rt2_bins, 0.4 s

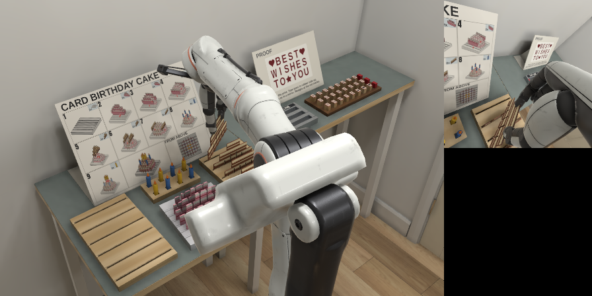R 644 -237 214, 1 -1 -100, 57 -82 1, 27, tips 21 34 177, 21 100 178, 9 64 89, -14 61 79, -31 59 72. Base. Camera -234 387 973, 63 -46 -62, -59 -81 0

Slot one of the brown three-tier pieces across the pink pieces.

0 102 157 134 128 128 187 234 128 128 128 128 128 128 128 128 128 128 128 128 128 128 128 128 128 128
